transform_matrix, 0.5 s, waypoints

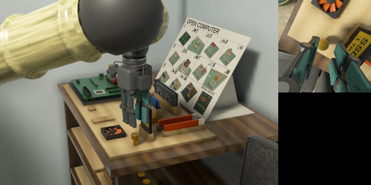R 543 -400 97, 1 0 -100, 98 -21 1, 29. Camera -215 -1077 544, 71 62 -35, 65 -76 -1
matrix: 0.213 0.977 0.009 0.543 0.977 -0.213 -0.001 -0.400 0.000 0.009 -1.000 0.097; gripper: 0.029

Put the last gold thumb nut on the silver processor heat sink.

matrix: 0.216 0.976 0.008 0.542 0.976 -0.215 -0.007 -0.402 -0.005 0.010 -1.000 0.093
